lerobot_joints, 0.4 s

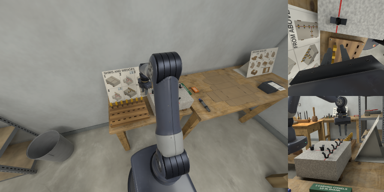R joints 3 41 75 0 64 61, 566 -30 126, 0 0 -100, -90 -43 0, 29. Torso joints 494. Base. Camera 18 132 699, 65 -19 -74, -27 -96 0
{"j1.pos": 3.5, "j2.pos": 41.1, "j3.pos": 74.8, "j4.pos": 0.0, "j5.pos": 64.0, "j6.pos": 61.2, "grip.pos": 26, "t1.pos": 494.3, "forward.pos": 0.0, "left.pos": 0.0, "turn_left.pos": 0.0}

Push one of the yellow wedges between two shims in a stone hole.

{"j1.pos": 1.3, "j2.pos": 42.6, "j3.pos": 75.5, "j4.pos": 0.5, "j5.pos": 61.7, "j6.pos": 20.6, "grip.pos": 26, "t1.pos": 494.3, "forward.pos": -0.1, "left.pos": -0.1, "turn_left.pos": 0.0}
